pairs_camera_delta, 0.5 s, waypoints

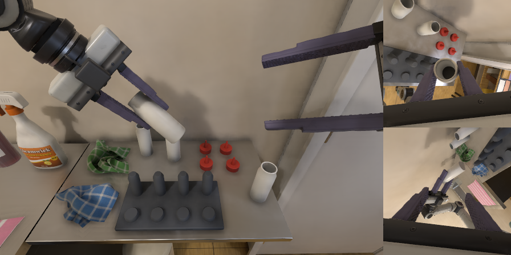R 117 -51 254, -88 5 48, -1 99 -14, 85. L -82 -30 379, 55 46 70, 68 -73 -6, 45. Base. Head 0 37. Camera 1380, 0 -80 -60

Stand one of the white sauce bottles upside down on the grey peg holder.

R: position x=+0 y=+0 z=+0 | L: position x=+37 y=-9 z=-40 rotation rx=-8.8 ry=+5.9 rz=-22.0 grip=-5 | base forward=+0 left=+0 turn_left=+0.0
